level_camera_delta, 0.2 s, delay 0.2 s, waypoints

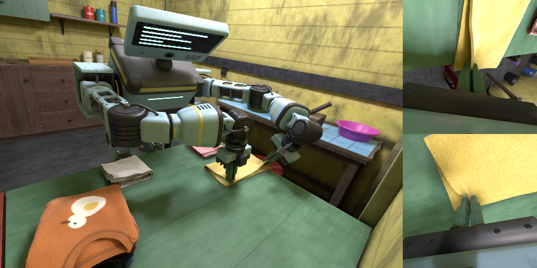R 150 402 558, 7 100 6, 81 -9 58, 6. L 318 395 682, -29 87 40, -50 -50 71, 3. Base. Camera 1203, 5 41 91, 99 -12 0

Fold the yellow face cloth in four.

R495501496499501499516 L500500500500500500500 B500500500
